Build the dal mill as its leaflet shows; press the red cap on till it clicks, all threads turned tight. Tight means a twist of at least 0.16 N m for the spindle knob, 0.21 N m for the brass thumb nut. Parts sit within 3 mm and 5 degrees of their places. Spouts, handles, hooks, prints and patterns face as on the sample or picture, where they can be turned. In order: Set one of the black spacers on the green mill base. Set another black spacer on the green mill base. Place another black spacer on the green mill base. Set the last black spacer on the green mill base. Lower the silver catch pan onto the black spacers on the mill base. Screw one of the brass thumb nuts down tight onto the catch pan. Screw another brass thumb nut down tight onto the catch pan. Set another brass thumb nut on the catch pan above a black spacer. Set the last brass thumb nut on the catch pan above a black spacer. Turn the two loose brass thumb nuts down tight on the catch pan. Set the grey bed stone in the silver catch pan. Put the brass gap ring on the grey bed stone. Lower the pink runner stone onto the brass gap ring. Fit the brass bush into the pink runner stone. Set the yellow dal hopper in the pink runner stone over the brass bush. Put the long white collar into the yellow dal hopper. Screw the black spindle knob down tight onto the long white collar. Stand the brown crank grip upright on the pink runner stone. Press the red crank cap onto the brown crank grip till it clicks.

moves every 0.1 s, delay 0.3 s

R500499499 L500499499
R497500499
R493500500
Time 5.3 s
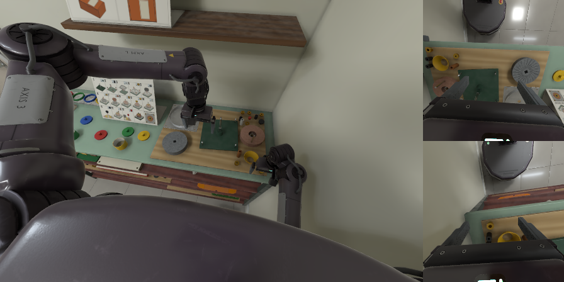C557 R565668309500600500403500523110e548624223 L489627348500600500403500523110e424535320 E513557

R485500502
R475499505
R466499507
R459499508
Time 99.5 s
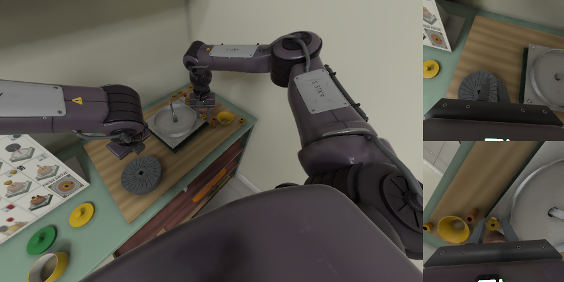C554 R492628378500600500400500499038e549539334 L431608321459586529558500582015e412507262 E475554

R500499499501455500500
R500499498501448500500
R501499498500448500500e491491498
R500499499500448500500
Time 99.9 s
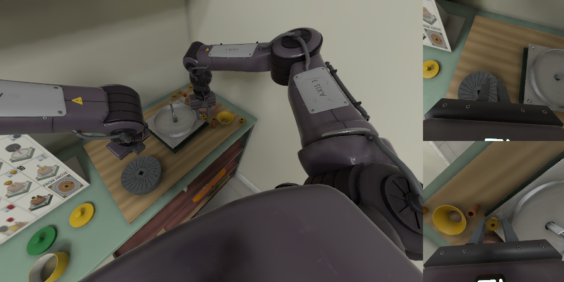C554 R492628378500600500406500465038e549538334 L431608321459586529558500582015e412507262 E475554

R500499499500447500500
R500499498500447500500
R500499498500448500500e496501500
R500499498500448500500
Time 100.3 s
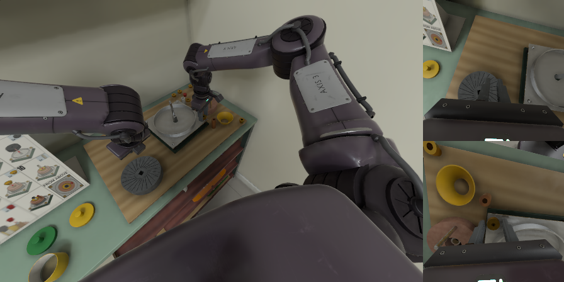C554 R493628378500600500460500408038e548533333 L431608321459586529558500582015e412507262 E475554

R501500499500447500500e496502500
R500498499501447500500e498505501
R501499498501447500500
R500499498500447500500e496501500
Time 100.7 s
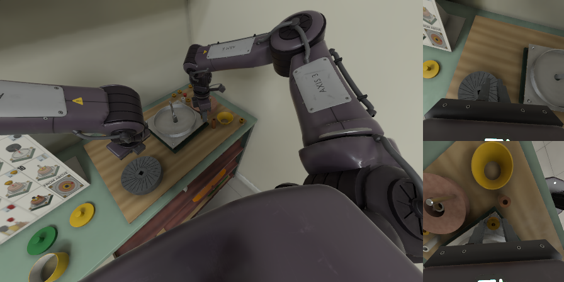C554 R492628378500600500549500413038e547531333 L431609321459586529558500582015e412507263 E475554

R500499499500448500500e496505501
R500500499500448500500
R500499499500447500500e495501500
R500498498500447500500e497502500
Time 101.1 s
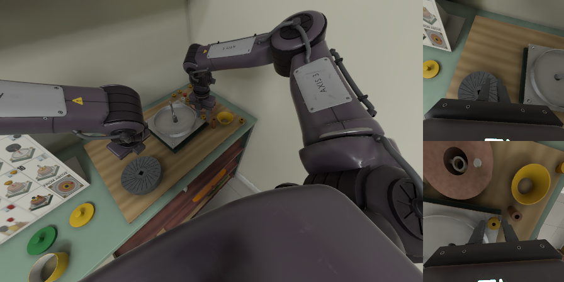C554 R492628378500600500594500466038e547531333 L431608321459586529558500582015e412507263 E475554

R501499498500447500500e497502500
R500499499500447500500e497503500
R500499499500448500500e496502500
R500500498500448500500e496502500
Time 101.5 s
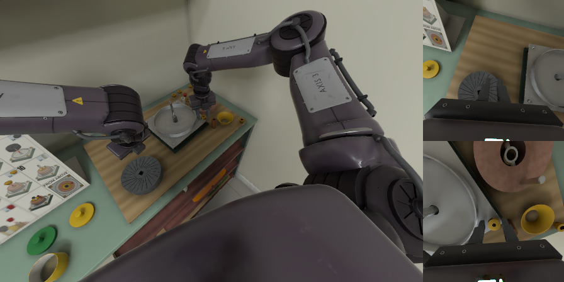C554 R492628378500600500589500545038e547531333 L431608321459587529558500582015e412507262 E475554

R500499498500447500500e496504501
R501499498500447500500
R500499499500447500500e497502500
R500499499500447500500e496505501
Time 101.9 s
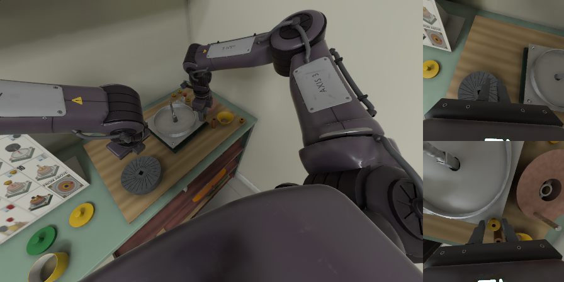C554 R492628378500600500519500598038e547531333 L431608321459586529558500582015e412507262 E475554

R501500498500450500462
R500499499500464500500
R500499499500481500500
R500499499500497500500
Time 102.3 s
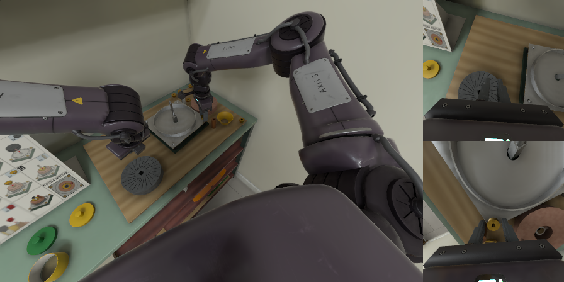C554 R493628378500600500451500587038e547531333 L431608321459586529558500582015e412507262 E475554

R499499499500512500500
R499499499501530500500
R500499499501545500500
R500499499500552500500
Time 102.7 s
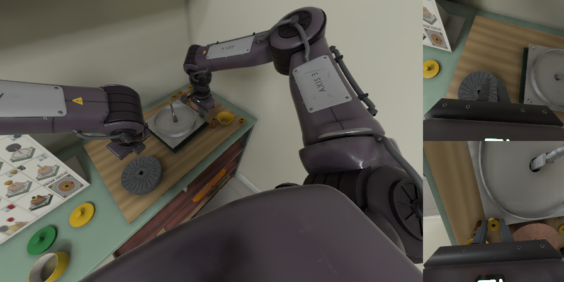C554 R493628378500600500433500574026e546530332 L431608321459586529558500582015e412507263 E475554

R500499499500554500500
R500499499501553500500
R500499498501552500500
R500499498500553500500e498503500
